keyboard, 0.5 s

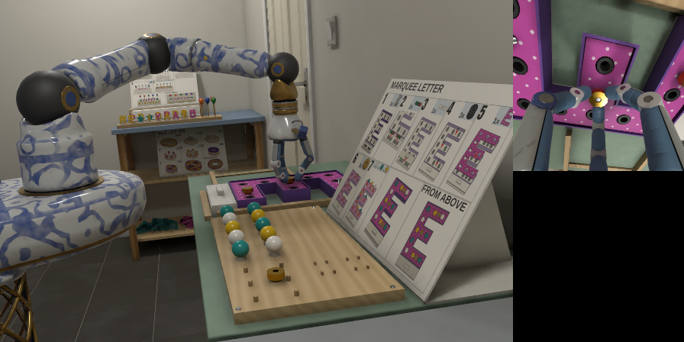R 58 273 1177, 0 100 0, -99 0 17, 23, tips 0 -19 146, 16 9 145, -17 10 146. Base. Camera 304, -2 21 98, 100 7 0

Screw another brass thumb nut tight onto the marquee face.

> q59 z14 thumb 0 -8 1 index 7 3 1 middle -7 4 1
